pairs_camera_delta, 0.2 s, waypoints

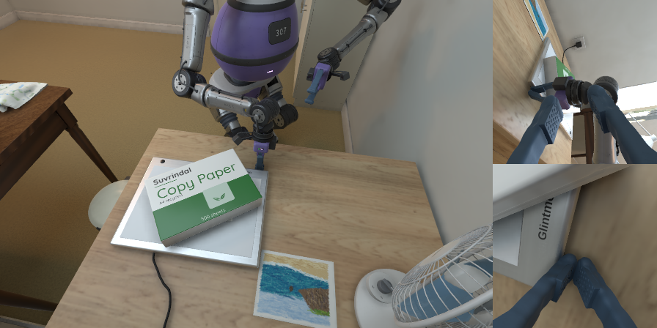R 47 7 826, -4 77 64, 14 -63 77, 0. L 220 -234 796, -45 77 -46, -4 -53 -85, 29. Camera 1298, 1 -61 -80

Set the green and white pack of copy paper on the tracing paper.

R: position x=-8 y=+35 z=-24 rotation rx=-0.5 ry=+1.0 rz=+2.4 | L: position x=+0 y=+2 z=-1 rotation rx=+0.2 ry=+0.0 rz=+0.0
